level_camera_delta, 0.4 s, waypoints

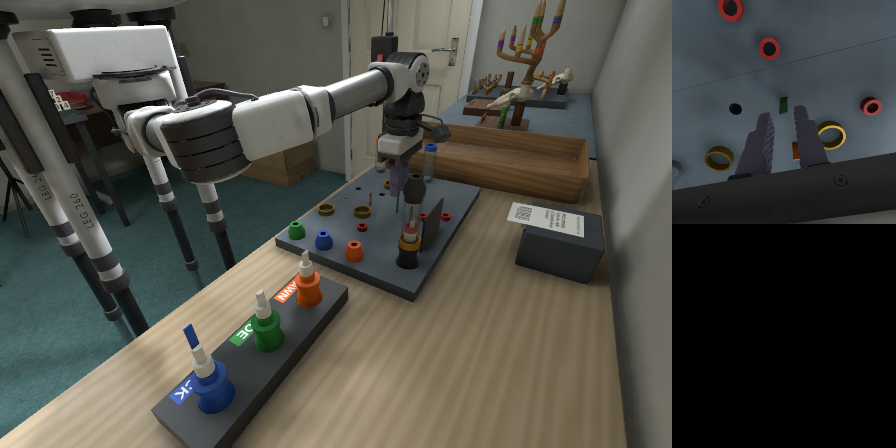R 120 305 615, 0 100 0, -57 0 -82, 21. Camera 387, -2 54 84, 100 4 0

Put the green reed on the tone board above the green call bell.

R500522500500500500500
